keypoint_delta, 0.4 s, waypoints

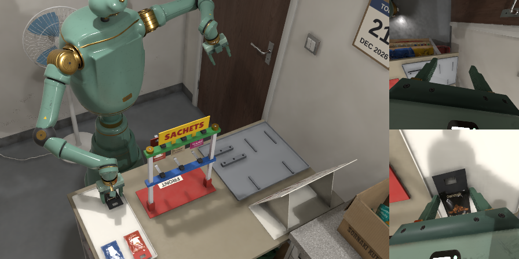R -271 1524 1088, 0 100 -1, -86 0 -50, 72. L 207 1157 1681, 40 90 14, 85 -43 31, 77. Base. Camera 1543, 5 70 71, 100 -7 0

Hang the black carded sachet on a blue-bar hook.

R501499500492501495507501504 L500500500 B500500500
